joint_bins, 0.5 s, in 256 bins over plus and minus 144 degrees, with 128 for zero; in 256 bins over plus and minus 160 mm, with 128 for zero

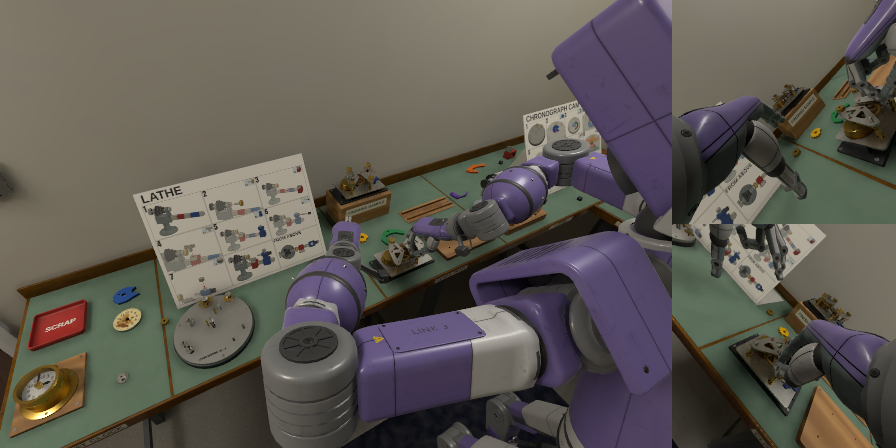R joints 104 19 -101 122 30 -82 89, 431 68 76, 12 1 -99, 93 36 11, 0, tips 24 49 119, 24 58 126, 6 61 126, -10 42 58. L joints -30 100 28 122 -7 -10 89, 494 248 119, 41 -20 -89, -75 48 -45, 96, tips 15 12 123, 24 -105 124, 6 -106 125, -10 -40 66. Torso joints 446. Base. Camera 0 539 713, 66 -34 -67, -45 -89 0

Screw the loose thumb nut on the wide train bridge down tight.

128 128 128 128 128 128 128 65 127 120 128 128 134 129 128 133 128 128 126 131 128 128 128 128 128 128 128 255 128 128 128 128 128 128 128 128 128 128 128 128 128 128 128 128
